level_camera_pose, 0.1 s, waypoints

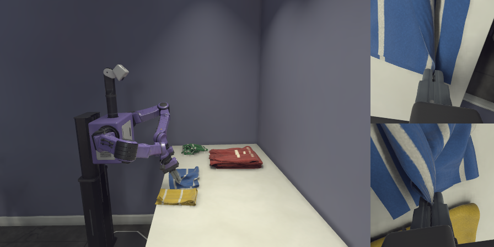R -61 606 1303, 47 88 -2, 88 -47 -2, 6. L -112 623 1561, 34 94 -1, -94 34 3, 2. Base. Camera 1456, -1 21 98, 100 3 0
R485652576547588498588453498006 L472656640534594499406534503002 B500500500

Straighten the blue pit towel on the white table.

R484651576546589498589454498033 L472655640534594499406534503020 B499500499
